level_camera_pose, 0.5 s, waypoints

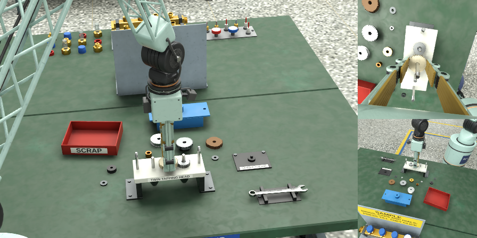R -62 1027 1300, 0 100 -1, 12 -1 -99, 51. Base. Camera 1137, -2 57 82, 100 3 0
R485757575500600499512499401051 B500500500

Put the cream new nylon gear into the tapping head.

R485758575500600499512499401042
